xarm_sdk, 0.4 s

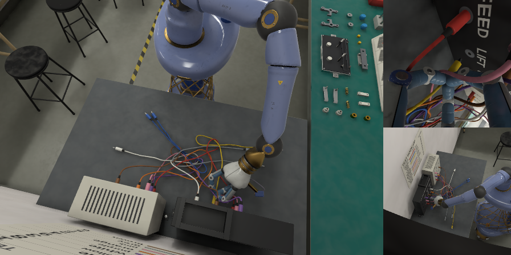R 626 243 48, 57 -43 -70, 32 -67 67, 0, tips 0 -9 134, 5 3 132, -7 6 134. Base. Camera 727 165 809, -39 -7 -92, -22 98 2
arm.set_servo_cartesian([625.6, 242.8, 47.8, 136.1, -14.0, 39.1])
arm.set_gripper_position(0)
arm.move_thumb(0.0, -8.6, 133.5)
arm.move_index(5.2, 3.1, 131.5)
arm.move_middle(-7.2, 6.1, 134.0)
base.move(0.0, 0.0, 0.0)

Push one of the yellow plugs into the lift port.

arm.set_servo_cartesian([630.5, 243.0, 48.0, 134.0, -15.6, 39.6])
arm.set_gripper_position(34)
arm.move_thumb(0.0, 6.4, 121.5)
arm.move_index(-10.9, -6.9, 116.5)
arm.move_middle(11.7, -6.9, 115.0)
base.move(0.1, 0.0, 0.0)
